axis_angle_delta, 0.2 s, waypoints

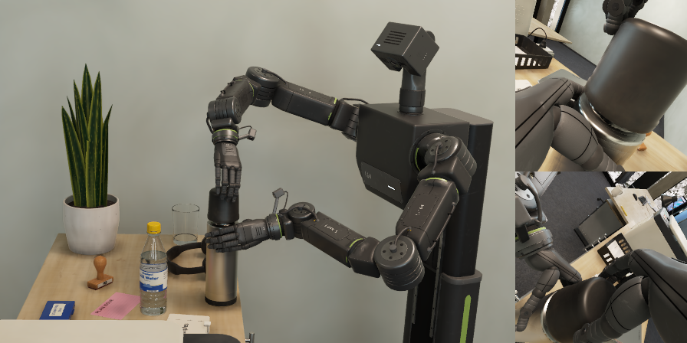R 550 -6 285, 14 -1 -99, 11 99 0, 66, tips 12 -1 105, 17 77 106, 3 80 105, -11 76 102, -23 76 91. L 562 -10 181, 55 -76 -34, -82 -56 -7, 81, tips 13 15 101, 17 -91 104, 3 -90 105, -10 -91 102, -23 -85 87. Camera 1203 1673 851, -38 -88 -27, -92 39 4

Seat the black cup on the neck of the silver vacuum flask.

right position: 0.1 0.4 -0.1; rotation: 0.00 0.00 -1.00 30.2; gripper: 5.1; thumb: 0.2 4.7 -0.8; index: -0.1 -2.9 -0.3; middle: 0.1 -1.4 -0.1; ring: 0.0 -0.7 0.0; little: 0.0 0.1 0.0
left position: 0.0 0.0 0.0; thumb: 0.0 -0.4 0.2; index: 0.0 0.3 0.1; middle: 0.0 0.5 0.0; ring: 0.0 0.6 0.0; little: 0.0 0.0 0.0
